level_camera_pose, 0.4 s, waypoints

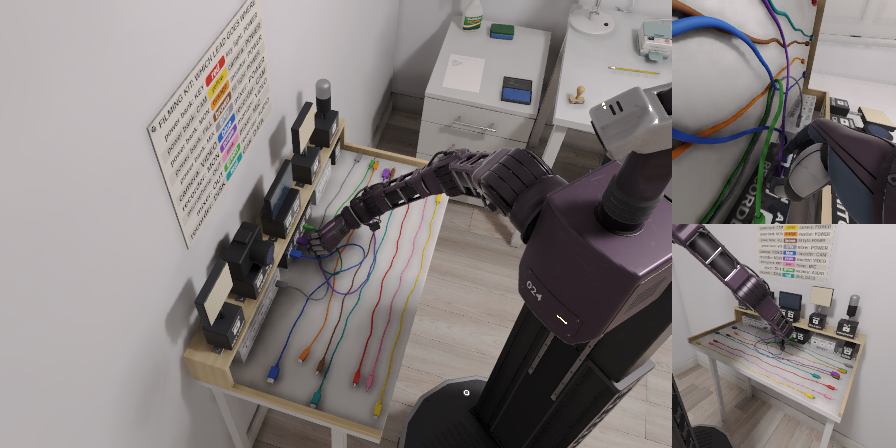R -67 1225 910, -78 57 26, -32 0 -95, 14, tips 12 20 104, 13 58 105, 6 36 62, -8 34 56, -18 33 50. Base. Camera 2048, 0 78 62, 100 0 0
R483806477422557526468500405014t500500500i500500500m500500500r500500500l500500500 B500500500

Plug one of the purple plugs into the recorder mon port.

R483806478422557526468500405009t500504500i500496500r500500499
